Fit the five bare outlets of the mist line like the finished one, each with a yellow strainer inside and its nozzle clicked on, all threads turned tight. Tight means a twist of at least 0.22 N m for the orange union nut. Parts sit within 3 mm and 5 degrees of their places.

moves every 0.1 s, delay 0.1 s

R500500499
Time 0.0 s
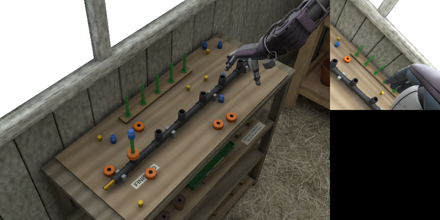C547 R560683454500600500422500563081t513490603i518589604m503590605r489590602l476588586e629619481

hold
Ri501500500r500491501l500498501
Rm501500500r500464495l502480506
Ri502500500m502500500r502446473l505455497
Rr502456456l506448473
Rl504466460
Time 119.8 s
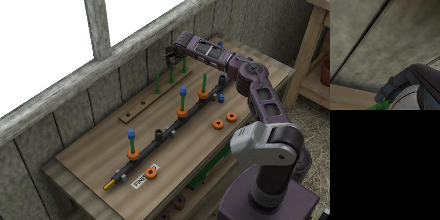C547 R511741529500600500467500594006t513530604i520548605m505548605r491534555l482533549e570695461

Rt501510497i499495498l501500498
Rr500500498l500500498
Rt500508498i499496499m500497499r500500498
Rt500506498r500500498l500500498
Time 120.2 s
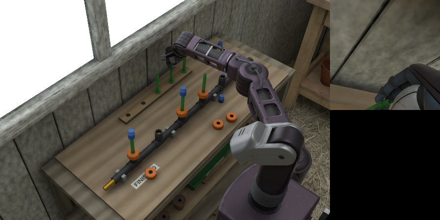C547 R511741529500600500467500594005t513530604i520548605m505547604r492534552l482533547e569695461

Rr500500498
R502493498r500500498l500501498
R504483497r500501498
R513476492
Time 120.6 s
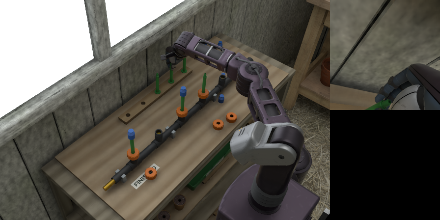C547 R511740529500600500467500594005t513530604i520548605m505547605r492534549l482533545e571694461

R525475485
R532483482
R531492483t500507498r500501499l500501499
R521500488t501509497m499496498
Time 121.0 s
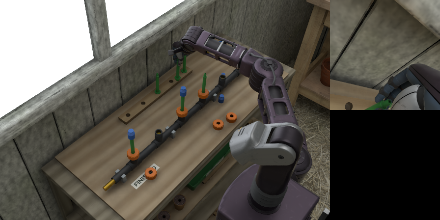C547 R521732524500600500467500594005t513530604i520548605m505547605r492535548l482534544e585691462

Rt500507498r500501499
Rt500506498m500497499
hold
hold
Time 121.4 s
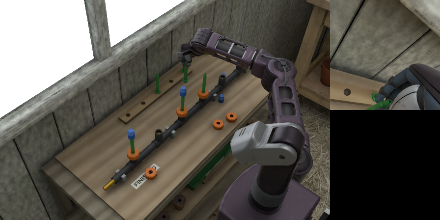C547 R524732522500600500467500594005t513530604i520548605m505547605r492536548l482535543e588691461

hold
B500506500
R500499498 B500516500
B499529500
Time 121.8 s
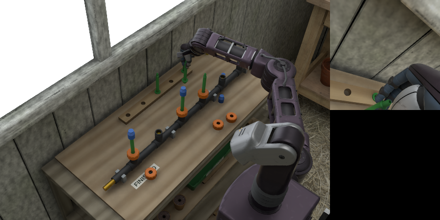C547 R524733521500600500467500594005t512530604i520548605m505547605r492536548l482535543e587691459

B499540500
B498550500
B498558500
B498563500
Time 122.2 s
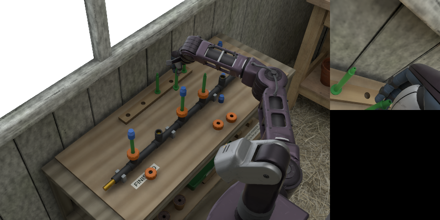C547 R512732507500600500467500594005t512530604i520548605m505547605r492536548l482535543e574691444

B499567500
B499568500
B498567500
B498563500
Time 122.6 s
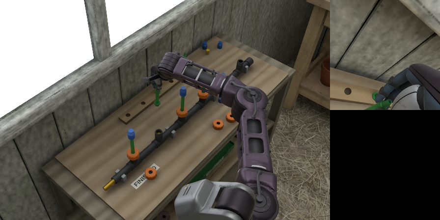C547 R493732486500600500467500594005t512530604i520548605m505547605r492536548l482535543e556691423

B498556500
B499549500
B499540500
B499529500
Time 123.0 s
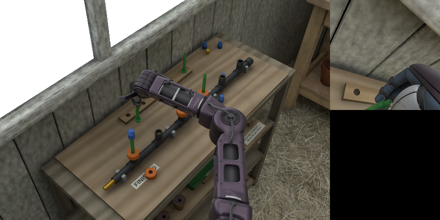C547 R479732468500600500467500594005t512530604i520548605m505547605r492536548l482535543e542691407

B499517500
hold
hold
hold
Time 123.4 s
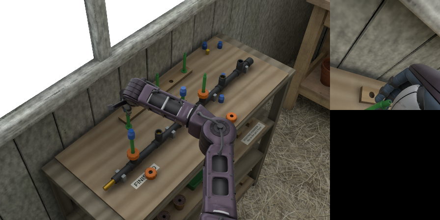C547 R475732463500600500467500594005t512530604i520548605m505547605r492536548l482535543e539691403

hold
hold
hold
hold
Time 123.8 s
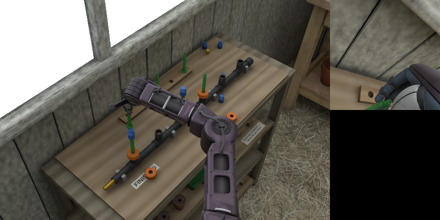C547 R475732464500600500467500594005t512530604i520548605m505547605r492536548l482535543e539691404

hold
R509489495
R519479491
R531470486
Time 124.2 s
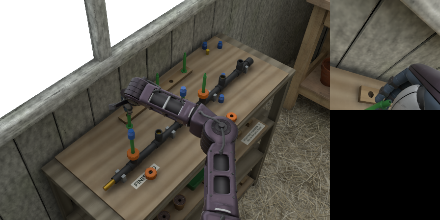C547 R477730463500600500467500594005t512530604i520548605m505547605r492536548l482535543e543690403

R539470482
R544472481
R543477481t501508498m499496498
R536486484t501509497
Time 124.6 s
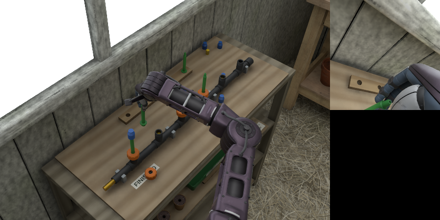C547 R492719457500600500467499594005t513530604i520548605m505547605r492536548l482535543e558689399

R527493487t501510497i499495498m500495497
R515498493t501507498i500496499m500496499
hold
Rt500506498i500497499m500497499
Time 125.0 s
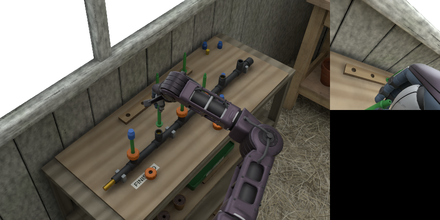C547 R502717453500600500467500594005t513530604i520548605m505547605r492536548l482535543e565690396

hold
hold
hold
R497508496502500499500
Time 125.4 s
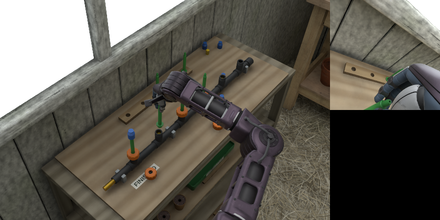C547 R501717453500600500467500594005t513530604i520548605m505547605r492536548l482535543e565690396

R495517494503500499500
R496522494
R498520497
R500513498
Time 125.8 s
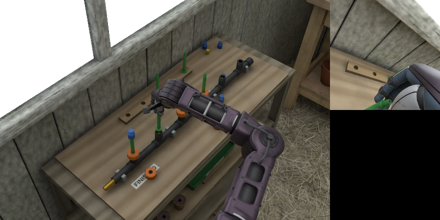C547 R500723452501600503467498594005t513530604i520548605m505547605r492536548l482535543e566692396

hold
hold
hold
hold
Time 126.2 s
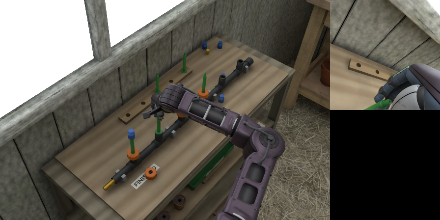C547 R500725452501600502467498594005t513530604i520548605m505547605r492536548l482535543e567692395

hold
Rt500504499i499498499m500498499
R499500499t500501500i500499500m500499500
Rt500499500i500501500m500501500
Rt500497500i500503500m500503500
Rt500495500i500505500m500505500
Rt500483500i500518500m500520500r500500501l500500501
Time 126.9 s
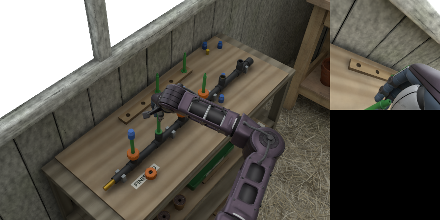C547 R500725452501600502467498594009t513528604i520550605m505549605r492536548l482535543e566692395

Rt500475500i500525500m500527500r500498505l500498505
Rt500479500l500499504
Rt500488500r500499503l500499502
Rr500500502l500500501
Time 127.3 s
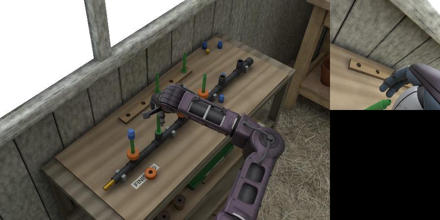C547 R500726452501600502467498594057t513505604i520574605m505575605r492534552l482533547e566692395

Rr500500502l500500501
hold
Rr500500502l501499503
Rr500500502
R500498499l501500501
R501489499500501500500
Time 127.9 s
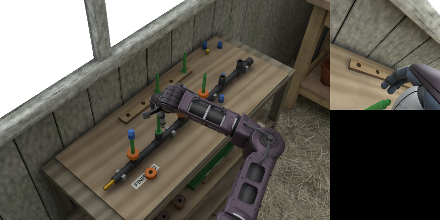C547 R500725452501600502467498594061t513503604i520576605m505576605r492534555l482533550e566692395

R505483499500503501500
R514491498499506504500
R523506496498510508500
R525520489497513510500
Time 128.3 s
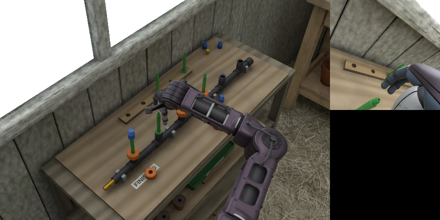C547 R505723451496600501474498597061t513503604i520576605m505576605r492534556l482533550e570692393

R522527481497515512500
R512529474498516512500
R504529470498516512500
R497527467499516512500
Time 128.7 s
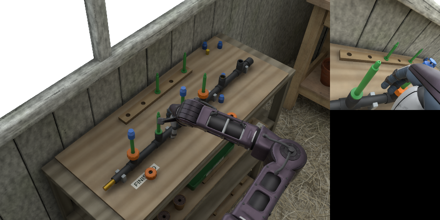C547 R510734443480598501495498600061t513503604i520576605m505576605r492534556l482533550e580694386

R493526467499516513500
R489525467500516513500
R485524468501515512500
R481526471502516512500
